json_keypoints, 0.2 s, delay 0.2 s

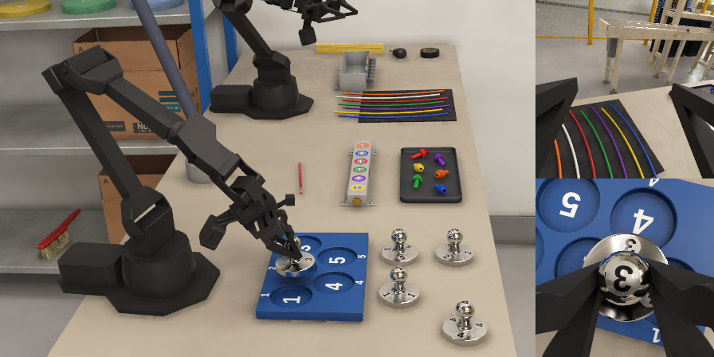R 316 -463 82, 46 19 -86, 39 -92 1, 26. L 272 507 258, 92 -37 -14, -36 -93 10, 66. Camera 611 -1611 777, -25 87 -42, 97 24 -8
{"right": {"points": [260.7, -486.3, 186.0, 307.3, -442.3, 82.1, 325.3, -484.1, 82.4]}, "left": {"points": [162.1, 551.5, 274.9, 257.1, 467.5, 262.1, 287.8, 547.5, 253.8]}}

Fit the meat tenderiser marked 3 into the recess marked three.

{"right": {"points": [259.3, -423.8, 188.5, 297.5, -375.4, 84.1, 318.8, -403.9, 84.7]}, "left": {"points": [162.0, 551.5, 274.7, 257.1, 467.5, 261.9, 287.7, 547.4, 253.7]}}
